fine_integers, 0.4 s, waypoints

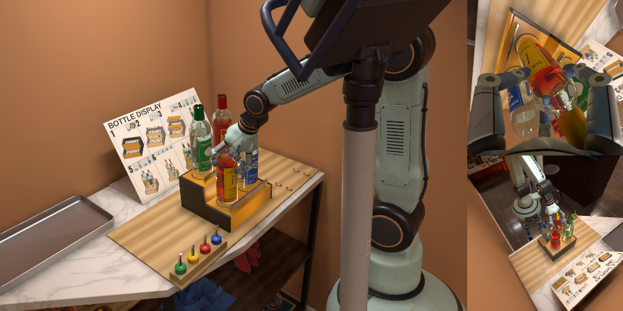R 433 110 211, 43 11 -90, 88 17 44, 58, tips 0 -34 145, 36 19 146, -31 17 146. Base. Camera -332 705 806, 67 -54 -51, -63 -78 -1
43293,10983,21081,17931,21816,5254,5782,0,-3450,14485,3559,1945,14600,-3144,1687,14604,0,0,0

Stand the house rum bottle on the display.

43293,10983,20681,17912,21803,5276,4288,0,-1158,13591,-1030,315,12198,1456,288,12004,-50,-40,1
